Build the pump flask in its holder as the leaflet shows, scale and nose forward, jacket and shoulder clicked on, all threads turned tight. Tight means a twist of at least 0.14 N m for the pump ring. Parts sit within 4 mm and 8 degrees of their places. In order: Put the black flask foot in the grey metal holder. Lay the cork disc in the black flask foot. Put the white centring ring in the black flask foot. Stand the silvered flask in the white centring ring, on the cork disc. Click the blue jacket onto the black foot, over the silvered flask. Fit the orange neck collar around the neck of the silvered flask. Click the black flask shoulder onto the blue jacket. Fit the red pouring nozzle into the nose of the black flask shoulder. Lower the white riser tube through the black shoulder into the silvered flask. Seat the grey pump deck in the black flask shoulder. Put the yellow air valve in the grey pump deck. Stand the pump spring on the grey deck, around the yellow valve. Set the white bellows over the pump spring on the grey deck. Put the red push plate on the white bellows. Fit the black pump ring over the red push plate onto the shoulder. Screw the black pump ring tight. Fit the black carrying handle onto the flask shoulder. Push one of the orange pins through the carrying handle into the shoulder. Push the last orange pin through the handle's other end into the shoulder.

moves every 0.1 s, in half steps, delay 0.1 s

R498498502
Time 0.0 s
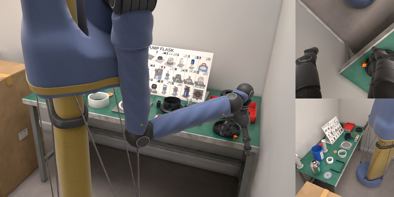C526 R615702548500600500464500593152t500408677i515590678m485590678e497666504

R496490502500500498500
R496480500500500496500
R494460498502500492500
R494438500505500486500
R492416500507500482500e483504477
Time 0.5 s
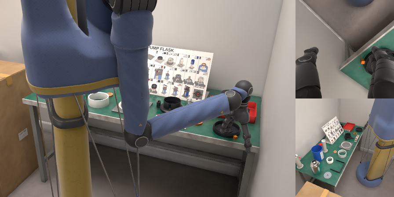C526 R614696547504600502464500593152t500408677i515590678m485590678e496666504

R490404497507500478500e486504471
R490400497507500478500e483502485
R490400499509500478500e486500497
R492398498509500478500e490500499
R490398497507500476500e492502500
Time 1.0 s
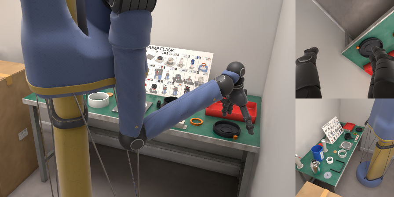C526 R613670547523597510464499593152t500408677i515590678m485590678e491667500

R490404499507500478500e496500500
R492414500507500480500
R494434500505500486500
R494458500503500490500
R496476500
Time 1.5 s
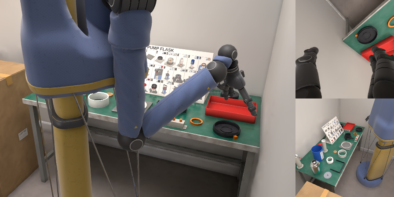C526 R612648546539591515464500593152t500408677i515590678m485590678e490667499

hold
hold
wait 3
R496496502
hold
hold
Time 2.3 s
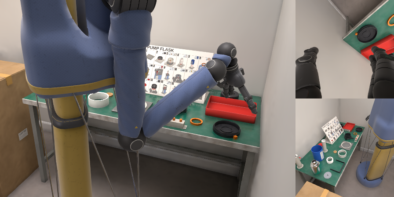C526 R611647546540590515464500593152t500408677i515590678m485590678e491667499

hold
B498502503
B493506510
R496496504 B487512520
B480519531
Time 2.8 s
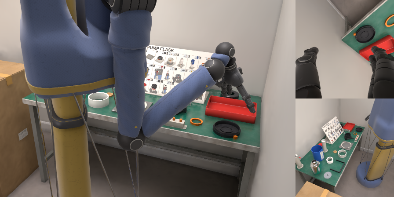C526 R609647550540590516462500593152t500408677i515590678m485590678e489667500

B473525541
B466529550
B461534558
B456538565
B452540570
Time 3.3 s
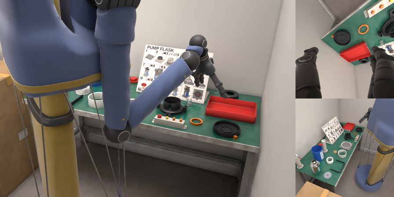C526 R581646585536590523446500584152t500408677i515590678m485590678e474667513

B449543574
B447545577
B446545579
B446545579
B447544577
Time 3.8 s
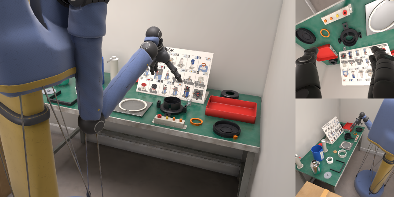C526 R525646628529590532425500566152t500408677i515590678m485590678e444667528

B449543574
B453540569
B457537563
B462533556
B467528548
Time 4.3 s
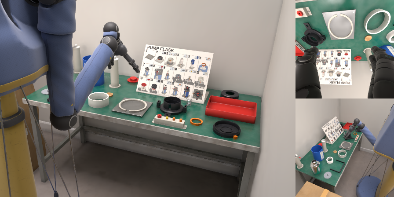C526 R466646652520590538411500545152t500408677i515590678m485590678e412667535

B474523539
B480518530
B487512519
B495505508
hold
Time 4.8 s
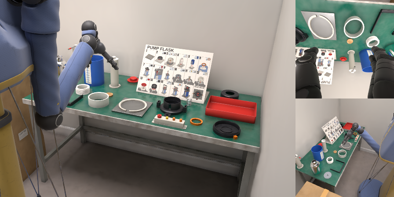C526 R438646657515590541406501534152t500408677i515590678m485590678e396667535

hold
hold
hold
hold
hold
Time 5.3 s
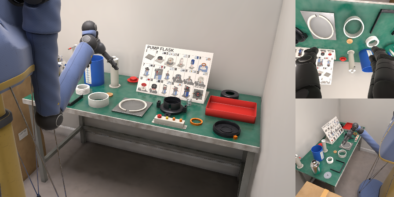C526 R438646657515590541406500534152t500408677i515590678m485590678e395667535

hold
hold
Rt500496498i500504498m500504498
Rt500487492i500513493m500513493
Rt500479485i500522487m500522487
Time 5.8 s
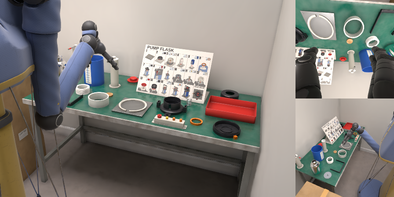C526 R439647657515590541406500534152t500406676i515592677m485592677e395667535

Rt500478483i500523485m500523485
Rt500485487i500516488m500516488
hold
hold
Ri500502499m500502499
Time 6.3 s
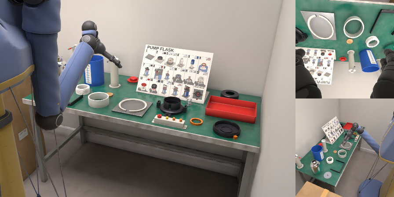C526 R438646657515590541406500534152t500381656i515617661m485617661e395667535

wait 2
R498496500
R498496502502500498500
R498494504
R500494506502498498500
R500494508502498498500
R499492510504498496500
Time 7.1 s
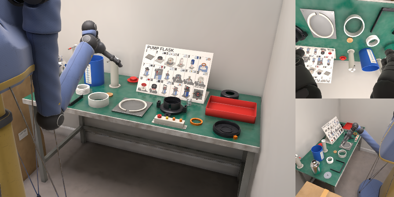C526 R439646659516589542406501533152t500381656i515619660m485619660e397667535

R499490512504498496500e520502499
R501490514506496496500e520502501
R503490516506496496500e520500501
R503488518506496496500
R501486520506496494500
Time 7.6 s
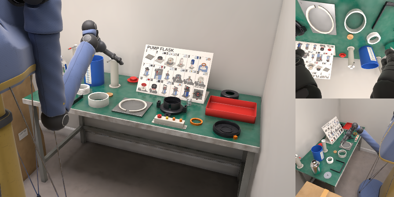C526 R440644663517587546405502531152t500381656i515619660m485619660e402667535

R501488520506496494500
R501488520508496494500e532502498
R501486522510494495500e534500496
R503484524508494492500e534500500
R501484526508494492500e530498502
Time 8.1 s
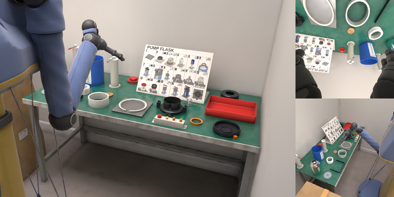C526 R441641669520583553404506527152t500381656i515619660m485619660e410667536

R501484528510494493500e532498500
R501484528510492493500e534498498
R499482528510492493500e534498500
R499482528510492493500e536498500
R499480528512490493500e538496500
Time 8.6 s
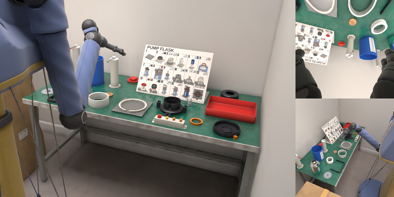C526 R442637677522577560403510522152t500381656i515619660m485619660e422666537

R498480530512490493500e536496498
R496482530512490493500e540494498
R496484530510490493500e540492498
R495482528510488493500
R495482528512488493500
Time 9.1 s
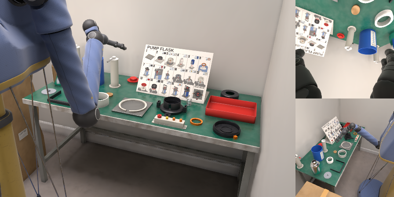C526 R442632686521569569402515515152t500381656i515619660m485619660e437664537

R493484528512488493500
R495484528513488491500
R493484528513486491500
R495486526511486491500
R489490525510484493500
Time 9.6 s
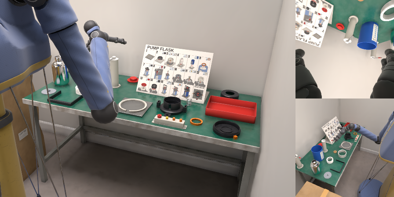C526 R441628694518560578403522506152t500381656i515619660m485619660e458658537

R487490523510484493500e524492495
R487492519510484495500e540484492
R493492518510484493500e559474491
R495496518510484493500e561472491
R495498516508484492500e565468491
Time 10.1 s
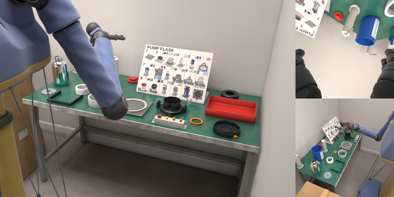C526 R439627700511552585404529495152t500381656i515619660m485619660e469653537

R495500512508484494500e569462492
R495500510506484494500e571458490
R498504506506482494500e571454488
R502506504506482494500e573450486
R502508502504482494500e573448488
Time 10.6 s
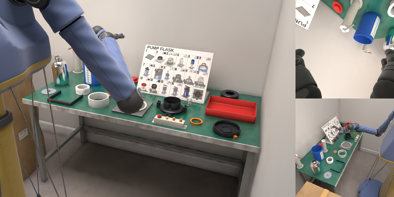C526 R439627703501546589408535483152t500381656i515619660m485619660e486643536

R504508500502482494500e575444490
R504512496502482494500e573440488
R506514494502482494500e573436488
R508514494500480494500e573432490
R508516492498480496500e570428496
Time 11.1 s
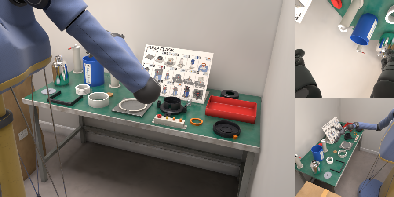C526 R440631703490544589414541470152t500381656i515619660m485619660e504630533

R511518491496480496500e570422500
R511518491492482496500e566422506
R508516494490484495500e555428515
R504514498490486497500e545436520
R504512500490488497500e539442524
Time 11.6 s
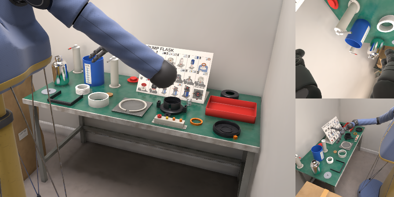C526 R443637701478549584421542455152t500381656i515619660m485619660e520611535

R508512500490492497500e535444524
R510512499488492497500e533444526
R514510497488494497500e529446524
R518512497486494495500e527450521
R522512495486496495500e527446521
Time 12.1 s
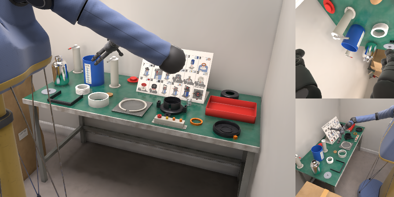C526 R446641701474557578425539446152t500381656i515619660m485619660e528597541

R526510493486498495500e527444517
R530510492486498497500e525444515
R537510490486498497500e523446511
R541508486486500495500e524446509
R543508484484502495500e522446509
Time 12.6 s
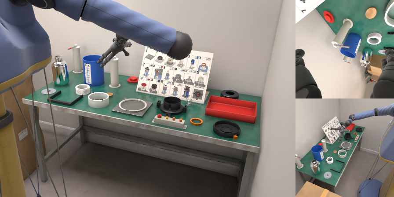C526 R455645699475567570428535440152t500381656i515619660m485619660e535583546

R549508485484502495500e520446507
R551506483484502495500e518446507
R553504481484504497500e518448503
R557502479484506497500e516450501
R559502477484508495500e514452501
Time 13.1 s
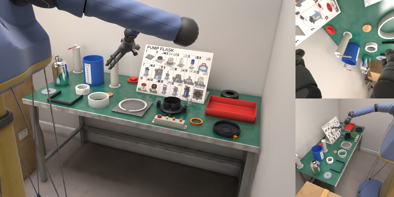C526 R470648695479576561427529438152t500381656i515619660m485619660e540569547

R559500475486508495500e514450497
R562498473486508497500e514448493
R564496471484510497500e512454493
R566494471484510495500e510456495
R564494469486510497500e511454491
